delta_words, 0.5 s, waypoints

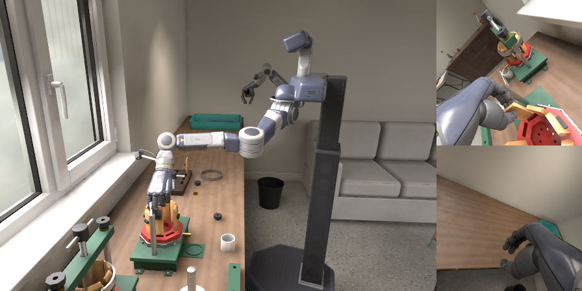R 196 331 1926, 0 100 0, -87 0 50, 16, tips 15 31 124, 23 63 126, 6 62 126, -10 40 66, -22 39 59. L -204 533 902, 3 100 -1, 14 0 99, 5, tips 15 -36 124, 24 -57 125, 6 -56 125, -10 -43 56, -22 -42 51. Base. Camera 735, 0 31 95, 100 -1 0

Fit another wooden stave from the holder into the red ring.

R right 0 tipaway 0 close 1t500500500i500499499r500500500l501500500 L right 1 down 2 away 1 tipaway 0 close 5t500486495i499506498m499509496r500500500l500500500 B500500500
